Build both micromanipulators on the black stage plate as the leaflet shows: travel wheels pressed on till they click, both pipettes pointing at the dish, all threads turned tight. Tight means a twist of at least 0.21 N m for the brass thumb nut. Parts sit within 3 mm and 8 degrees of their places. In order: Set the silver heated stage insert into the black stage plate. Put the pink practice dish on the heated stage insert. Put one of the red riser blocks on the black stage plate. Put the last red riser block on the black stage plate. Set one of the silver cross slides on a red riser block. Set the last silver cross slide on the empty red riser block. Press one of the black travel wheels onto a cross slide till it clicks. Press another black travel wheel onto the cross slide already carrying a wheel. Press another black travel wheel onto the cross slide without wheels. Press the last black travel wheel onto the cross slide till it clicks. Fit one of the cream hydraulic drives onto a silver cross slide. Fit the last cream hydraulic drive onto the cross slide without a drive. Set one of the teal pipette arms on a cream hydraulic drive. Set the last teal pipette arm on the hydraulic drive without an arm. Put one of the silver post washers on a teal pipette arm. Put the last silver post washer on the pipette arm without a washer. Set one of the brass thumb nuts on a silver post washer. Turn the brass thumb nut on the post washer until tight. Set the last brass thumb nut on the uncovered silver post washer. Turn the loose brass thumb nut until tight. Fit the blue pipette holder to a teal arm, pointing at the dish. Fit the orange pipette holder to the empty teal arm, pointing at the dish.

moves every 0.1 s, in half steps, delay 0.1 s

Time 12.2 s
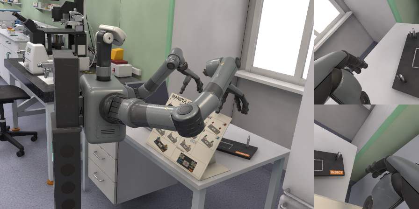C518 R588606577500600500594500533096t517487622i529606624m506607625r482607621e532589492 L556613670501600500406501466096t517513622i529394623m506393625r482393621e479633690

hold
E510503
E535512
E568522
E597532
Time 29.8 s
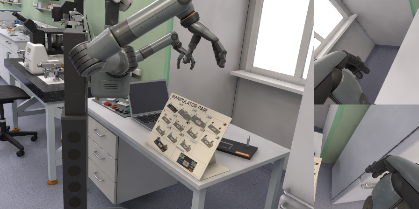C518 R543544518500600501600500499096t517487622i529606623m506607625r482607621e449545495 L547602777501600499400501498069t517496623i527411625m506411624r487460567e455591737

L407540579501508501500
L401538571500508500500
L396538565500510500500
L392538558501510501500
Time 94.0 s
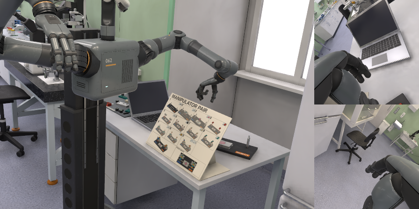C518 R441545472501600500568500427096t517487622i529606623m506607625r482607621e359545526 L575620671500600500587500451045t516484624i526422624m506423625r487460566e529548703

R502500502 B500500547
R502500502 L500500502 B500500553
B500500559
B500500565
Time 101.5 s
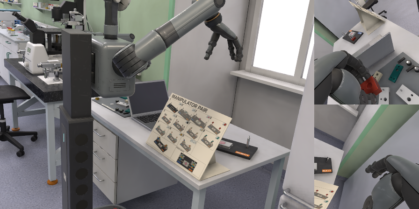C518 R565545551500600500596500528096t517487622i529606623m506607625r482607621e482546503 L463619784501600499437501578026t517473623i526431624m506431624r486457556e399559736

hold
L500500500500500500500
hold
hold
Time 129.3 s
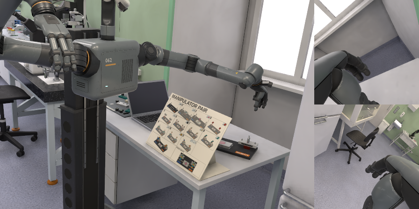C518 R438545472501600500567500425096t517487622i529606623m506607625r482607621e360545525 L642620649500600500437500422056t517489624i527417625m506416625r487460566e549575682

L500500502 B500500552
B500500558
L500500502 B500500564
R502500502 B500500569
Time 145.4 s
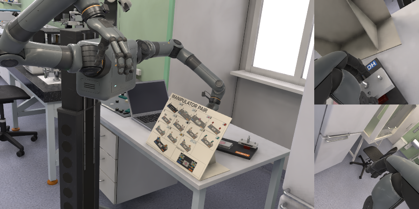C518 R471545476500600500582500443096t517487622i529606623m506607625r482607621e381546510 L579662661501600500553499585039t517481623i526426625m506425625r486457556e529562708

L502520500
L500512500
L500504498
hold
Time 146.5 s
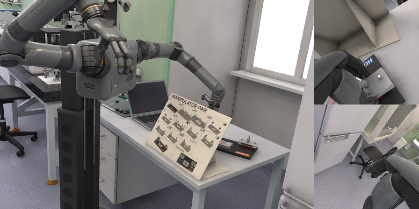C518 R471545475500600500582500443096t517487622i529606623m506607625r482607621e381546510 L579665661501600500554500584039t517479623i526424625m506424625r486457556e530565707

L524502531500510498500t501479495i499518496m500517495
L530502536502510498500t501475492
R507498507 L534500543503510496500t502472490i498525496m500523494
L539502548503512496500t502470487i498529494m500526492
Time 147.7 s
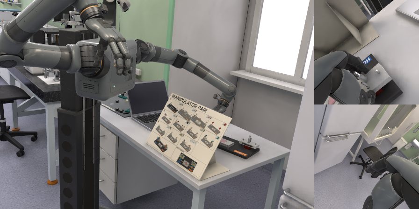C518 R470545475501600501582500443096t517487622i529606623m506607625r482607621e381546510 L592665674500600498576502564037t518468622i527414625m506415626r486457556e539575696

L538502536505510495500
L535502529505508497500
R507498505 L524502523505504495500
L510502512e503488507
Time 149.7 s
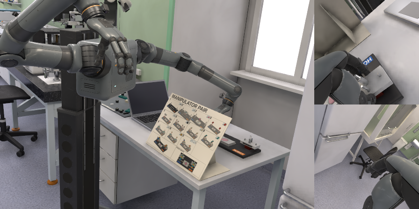C518 R471545476500600500582500443096t517487622i529606623m506607625r482607621e381546510 L597665677502600499580499560037t516475623i526421625m506421625r486457556e541576692

Lt505473491i499517496m500516495
Lt504478493i499514497m500514496
Re505506493 L500500500t504481495i499512498m500512497
hold
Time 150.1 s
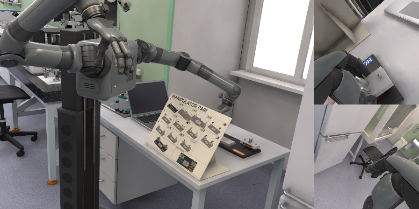C518 R471545476500600500582500443096t517487622i529606623m506607625r482607621e381546509 L597665677502600500580499560039t516477623i526422625m506422625r486457556e541576693

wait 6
Lt503481495i499511498m500510497
Lt501491498i500505499m500505499
Lt500501500i500499500m500500501
Lm500499500
R498500500 Lt500502500i500499500m500499500
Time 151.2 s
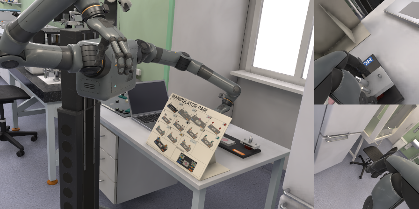C518 R471545476500600500582500443096t517487622i529606623m506607625r482607621e381547509 L597664677502600500580499560042t516479623i527421625m506421626r486457556e541576693

Lt500502500i500498500m500498499
R500500500 Lt500503500i500497500m500497500
Lt500503500i500497500m500496500
Lt500505501i500499500m500499500r500501503
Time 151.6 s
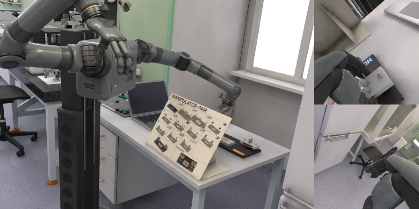C518 R471545476500600500582500443096t517487622i529606623m506607625r482607621e381547509 L597665677502600500580499560048t516482623i527418625m506418625r486457556e541576692

L500488500t501505501i500502500m500501500r500501505
L500468500r500501505
L500448502m500502499r500501506
L498434502t500499500r500501506
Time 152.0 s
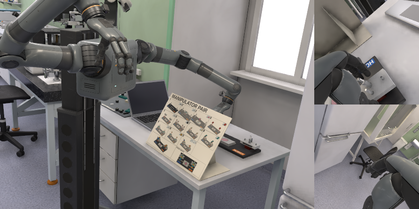C518 R471545476500600500582500443096t517487622i529606623m506607625r482607621e381547509 L597656677502600500580498560051t517487624i527419625m506419625r487459564e539572696

L505420505500484502500t500495500i500505500m500506500
L516406511500462502500m500505500
L527404520500442502500t500496500i500505500m500505500
L532410525500432502500t500496500i500505500m500505500e478452526
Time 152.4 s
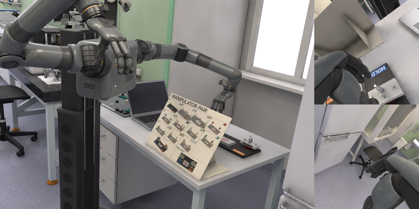C518 R471545476500600500582500443096t517487622i529606623m506607625r482607621e381547509 L601637680501600501557499582040t517482624i526425625m506425625r487460567e535563702

L533420529500430502500i500503500m500502500e475452524
L535428531500428500500t501486497i499507498m500507498r500500498
L532434533500428500500t500498500i500502500m500502500r500500499
L532436535500428500500t500502500i500499500m500500501r500500501
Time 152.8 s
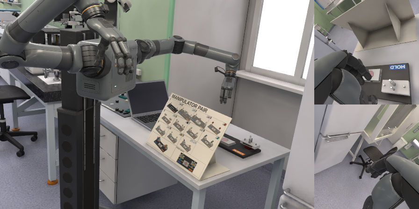C518 R471545476500600500582500443096t517487622i529606623m506607625r482607621e381547509 L607623686501600501514499599026t517473623i526430624m506430624r487460566e529553708

L529440540498428500500r500500501
L524440545498428500500i500499500
L516440552500428500500
L511438557500428500500
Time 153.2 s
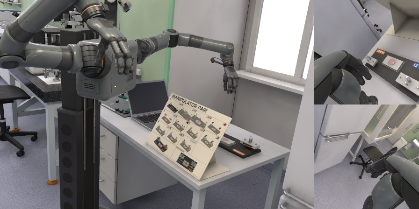C518 R471545476500600500582500443096t517487622i529606623m506607625r482607621e381547509 L613610696500600501460499592034t517478623i526428624m506429625r487460567e520545713

L500438563500432500500
L487440567500436500500
L478454559500448500500
L477472544498466500500
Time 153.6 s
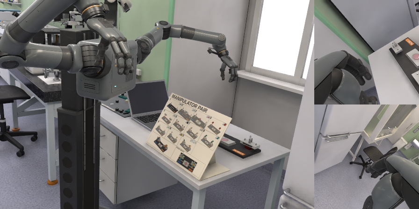C518 R471545476500600500582500443096t517487622i529606623m506607625r482607621e381547509 L611597710500600500423500564034t517478623i526428624m506429625r487460567e507535717

L483488525500482500500
hold
L500500502
hold
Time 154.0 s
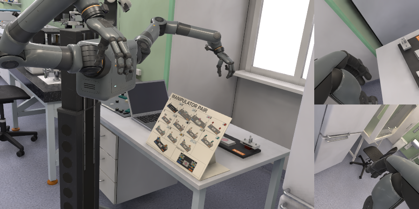C518 R471545476500600500582500443096t517487622i529606623m506607625r482607621e381547509 L608596713500600500418500557034t517478623i526428624m506429625r487460567e504532717

hold
B500500503
B500500510
B500500522
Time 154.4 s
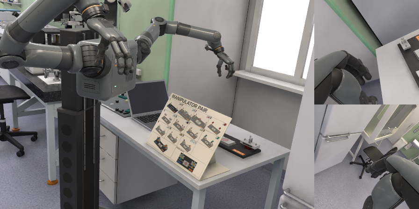C518 R472545476500600500583500444096t517487622i529606623m506607625r482607621e382547509 L607596714500600500418500557034t517478623i526428624m506429625r487460567e503532717

L500500502 B500500534
R503498503 B500500543
B500500551
L499500504 B500500558
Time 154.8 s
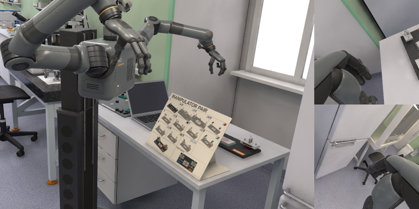C518 R489544481500600500589500454096t517487622i529606623m506607625r482607621e395547502 L594596734500600500412500547034t517478623i526428624m506429625r487460567e490532724

B500500565
R500500500 B500500571
B500500576
R501500503 L499500502 B500500579
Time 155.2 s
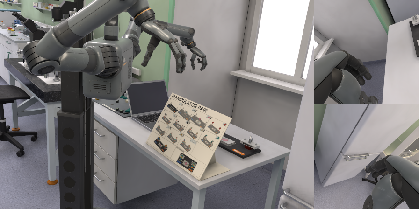C518 R515545494500600501596500473096t517487622i529606623m506607625r482607621e419547496 L565596764500600500404500527034t517478623i526428624m506429625r487460567e466532733

B500500581
B500500581
L498500499 B500500580
B500500577
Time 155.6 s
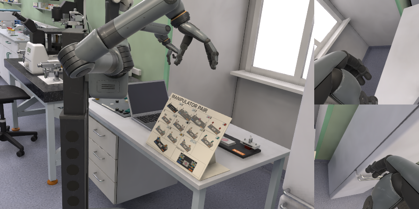C518 R544545519500600500600500500096t517487622i529606623m506607625r482607621e448547494 L520596792500600500400500501034t517478623i526428624m506429625r487460567e436532735

B500500573
B500500567
B500500561
R500500497 L502500499 B500500554
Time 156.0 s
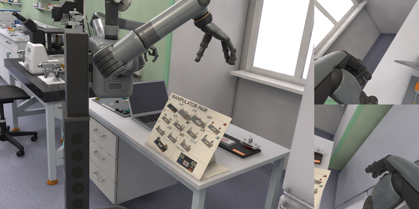C518 R560545542500600500598500520096t517487622i529606623m506607625r482607621e472547499 L483596804500600500402500481034t517478623i526428624m506429625r487460567e411532732

B500500545
B500500535
R499500498 L503498498 B500500525
R498500496 B500500514
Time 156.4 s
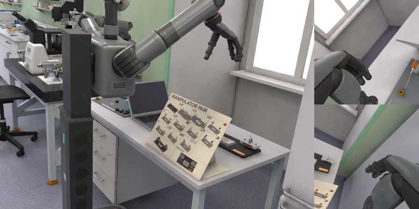C518 R566544553500600500596500529096t517487622i529606623m506607625r482607621e484547503 L465596808500600500404500472034t517478623i526428624m506429625r487460567e397532728

L504500498
hold
hold
hold
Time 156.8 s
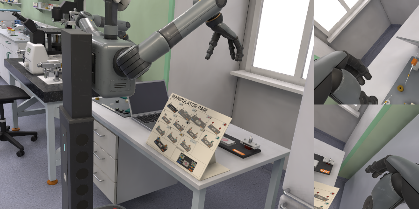C518 R566545553500600501596500529096t517487622i529606623m506607625r482607621e485547504 L464596808500600500404500471034t517478623i526428624m506429625r487460567e397532728

R500500500
hold
hold
L514476502500492500500
L529456512500482500500
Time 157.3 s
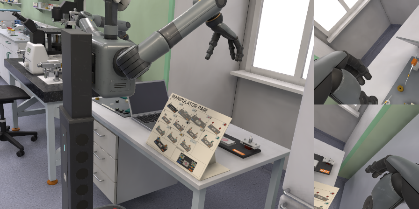C518 R566544553500600500596500529096t517487622i529606623m506607625r482607621e485547504 L466593808500600500406500467034t517478623i526428624m506429625r487460567e397532728

L533468539500468500500
L533498566500452500500
L530532581500438500500
L521556581503430501500
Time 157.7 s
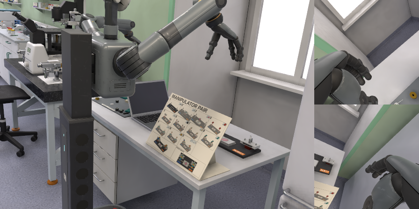C518 R566545553500600501596500529096t517487622i529606623m506607625r482607621e485547504 L472592820500600499420499439034t517478623i526428624m506428625r487460567e402538733

L506570569503428501500
L494572555503428501500
L482574545503426501500
L474578538504426500500
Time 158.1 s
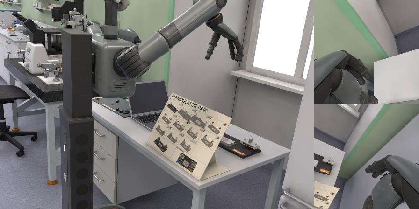C518 R566545553500600501596500529096t517487622i529606623m506607625r482607621e485547504 L472607833500600499463499407034t517478623i526428624m506428625r487460567e408547739

L463582530503426501500
L457584522503428501500
L447588515503428501500
L443592511501428502500
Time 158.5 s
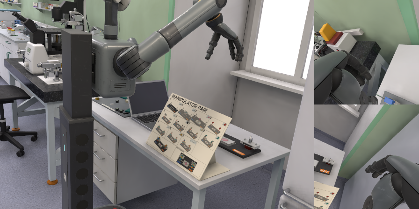C518 R566545553500600500596500529096t517487622i529606623m506607625r482607621e485547504 L463625838501600500516499401034t517478623i526428624m506428625r487460567e413556741

L437598505501430502500e537550511
L437606500501440502500e534556505
L444606499501464502500e526556503
L452604498501484502500
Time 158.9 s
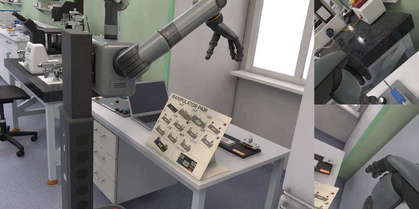C518 R566545553500600500596500529096t517487622i529606623m506607625r482607621e485547504 L450648838501600499555499417034t517478623i526428624m506428625r487460567e420568743

L470582499
L486560498
L495530498
hold
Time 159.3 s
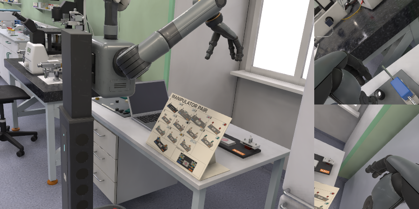C518 R566544553500600500596500529096t517487622i529606623m506607625r482607621e485547504 L446661838500600500557500418034t517478623i526428624m506428625r487460567e423576742

L500500500
hold
hold
L503514501
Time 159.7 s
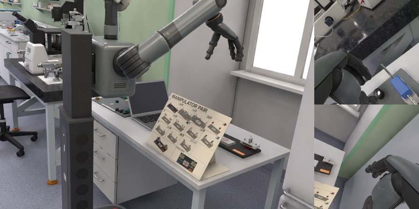C518 R566545553500600500596500529096t517487622i529606623m506607625r482607621e485547504 L446661838500600500557500418034t517478623i526428624m506428625r487460567e423576742

L505528502
L504536500
L503534501t500498500i500502500m500504499
L500528500t500492500i499508500m500509499
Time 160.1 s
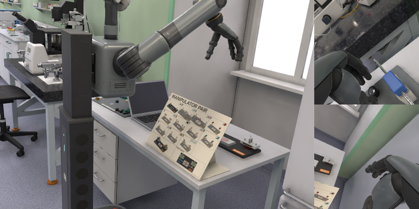C518 R566545553500600500596500529096t517487622i529606623m506607625r482607621e485547504 L447669838500600500557500418031t517477623i526429625m506431625r487460567e428582741

L500518500t500489500i499511500m500512499
L500510500t500490500i499510500m500505500
Lt500497500i500505500m500504500
Lt500495498i500502499m500503499
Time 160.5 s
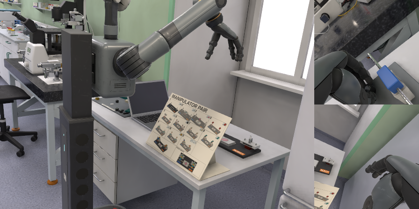C518 R566545553500600501596500529096t517487622i529606623m506607625r482607621e485547504 L447670838500600500557500418016t517470624i525438625m506438625r487460567e430585740

L500502500t502480492i499509496m500511495r500500497
Lt504467485i499516493m500516491
Lm500516492r500500497
L500496500t504467484i499516493m500518491r500500497
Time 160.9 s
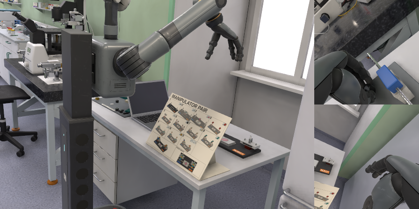C518 R566545553500600501596500529096t517487622i529606623m506607625r482607621e485547504 L447670838500600500557500418012t517467622i525440624m506439624r487460563e430585740

L503480496t504468485r500500497
L510456493498502501500t504469486i499515494m500517492r500500497
L524428481t503471487i499514495r500500497
L541406466500504500500t503473488i499513495m500515492
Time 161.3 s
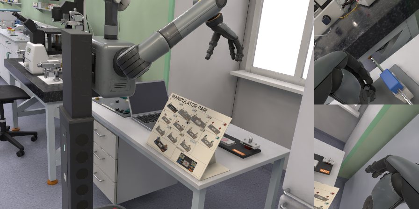C518 R566544554500600500596500529096t517487622i529606623m506607625r482607621e485547504 L450662837500600500556500417012t517467622i525440624m506439624r487460560e423577742

L553398453500510500500t502475490i499512496m500515493r500499497
L561398444497516499500t502476490m500514493e460416500
L570404438497520499500t502477491i499511496
L574410434497522499500t502478492m500513494r500499499
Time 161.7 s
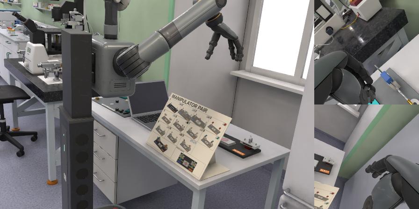C518 R566545553500600500596500529096t517487622i529606623m506607625r482607621e484546504 L465638823500600500545500411012t517467622i525439624m506438624r487459557e413559741

L576418428497524499500t502479492
L577422425498526501500
L580428419498528501500
L583434416497530499500t502477491r500499500
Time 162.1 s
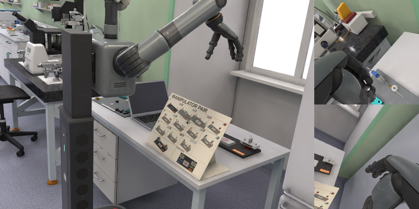C518 R566545553500600500596500529096t517487622i529606623m506607625r482607621e484546504 L481621806500600500527500404012t517468622i525440624m506438624r486458556e410550740

L584444413497532499500
L586450412498534501500
L586456409498536501500m500514493
L587464407497534499500
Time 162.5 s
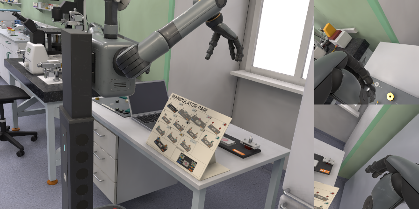C518 R566545553500600500596500529096t517487622i529606623m506607625r482607621e484546504 L497611789500600500505500400012t517468622i525440624m506438624r486457556e411548740

L587472402497534499500
L587478402498536501500e535516511
L587486402500536500500e542520512
L588492399499536498500e551528512
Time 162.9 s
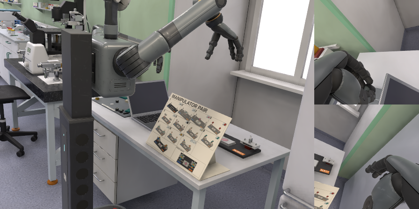C518 R566545553500600500596500529096t517487622i529606623m506607625r482607621e485547504 L516606768500600500478500402012t517468622i525440624m506438624r486457556e418552742

L585502399497536499500e559528511
L586508400498534501500
L586514400500534500500
L585520401499534498500
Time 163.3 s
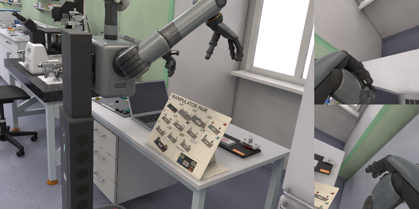C518 R566544553500600500596500529096t517487622i529606623m506607625r482607621e485547504 L535608746499600500454499411012t517468622i525440624m506439624r486457556e433560744

L583526402499532498500
L583530402499530498500e585532486
L581536403499530498500
L580542406499528498500
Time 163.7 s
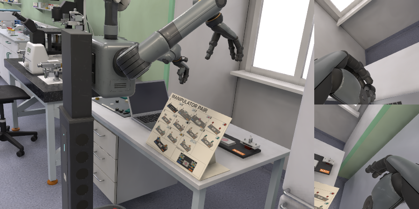C518 R566544553500600500596500529096t517487622i529606623m506607625r482607621e485547504 L553614725499600500434499425012t517468622i525440624m506439624r486457556e451567741

L580550406499526498500
L579554408499524498500e580534459
L577560412499522498500e578528454
L577564417499520498500
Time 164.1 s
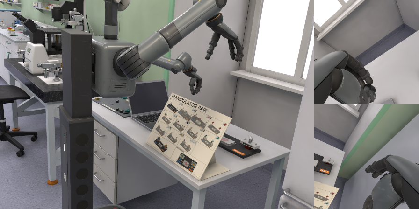C518 R566545553500600500596500529096t517487622i529606623m506607625r482607621e485547504 L570626704499600499422499438012t517468622i525440624m506439624r486457556e469575732

L574572420499514498500
L569578425501508497500
L562586433
L553590444e548536426
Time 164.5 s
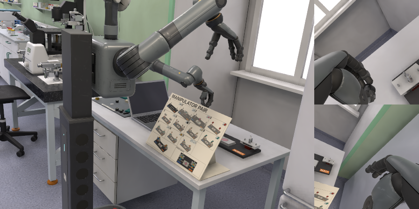C518 R566545553500600500596500529096t517487622i529606623m506607625r482607621e485547504 L585642688499600500417499444012t517468622i525440624m506439624r486457556e484584717

L534582465
L517562485
L504536498
hold
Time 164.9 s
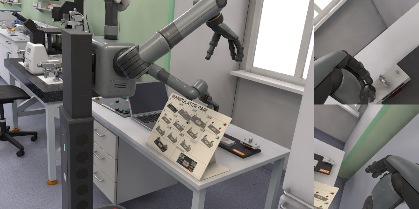C518 R566545553500600500596500529096t517487622i529606623m506607625r482607621e485547504 L590656682499600500417499444012t517468622i525440624m506439624r486457556e489589707

hold
hold
hold
hold
